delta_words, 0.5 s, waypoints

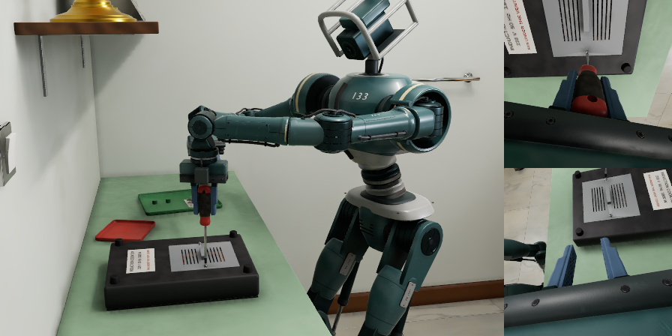R -125 429 1651, 20 64 -74, -96 -2 -28, 36. L -118 444 1329, -1 100 0, 100 1 -8, 31. Base. Camera 659, 0 25 97, 100 1 0

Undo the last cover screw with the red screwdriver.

R right 0 L down 10 cw 30 close 31
